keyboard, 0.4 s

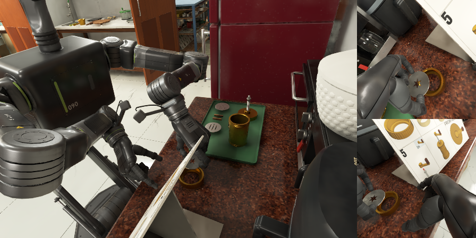R -114 474 434, 76 65 -4, -5 0 -100, 59, tips 15 -4 125, 15 97 126, 6 44 74, -10 40 66, -21 39 60. L -6 459 446, 0 100 1, -68 -1 73, 34, tips 15 -14 109, 16 -80 109, 6 -45 64, -10 -42 57, -22 -41 52. Base. Camera 513, -6 57 82, 99 10 0

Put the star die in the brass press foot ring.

L> a6 f2 s13 e3 x15
